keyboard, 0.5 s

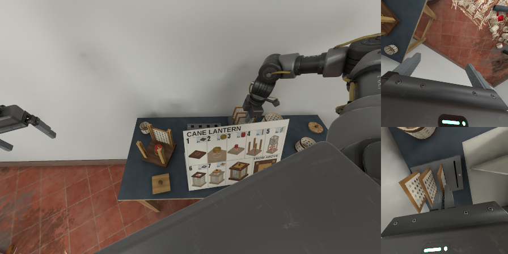R 293 587 479, 0 100 0, 2 0 -100, 3. L -508 399 238, 0 100 0, -92 0 -38, 110. Base. Camera 710, 0 81 59, 100 0 0

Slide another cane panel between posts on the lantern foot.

R> a53 r84 s12 q5 x3
